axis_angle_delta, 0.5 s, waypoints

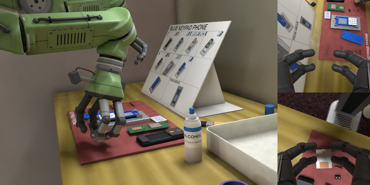R 391 -163 40, -34 -11 -94, -30 95 0, 28, tips 18 -22 131, 18 22 131, -18 24 132, -18 -24 131. L 616 188 148, -1 -53 -85, -100 1 0, 38, tips 18 27 130, 18 -27 131, -18 -27 130, -18 27 130. Camera 275 -785 275, 34 91 -22, 93 -36 -8

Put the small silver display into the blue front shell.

right position: 3.7 3.9 2.0; rotation: 0.00 0.00 1.00 45.2; gripper: 2.7; thumb: 0.0 0.0 0.0; index: 0.0 0.0 0.0; middle: 0.0 -0.5 -0.3; ring: 0.0 0.6 -0.3
left position: -0.1 0.0 -0.1; rotation: 0.56 -0.35 0.75 0.2; gripper: 3.9; thumb: 0.0 0.0 -0.1; index: 0.0 -0.1 -0.1; middle: 0.0 -0.1 -0.1; ring: 0.0 0.1 -0.1
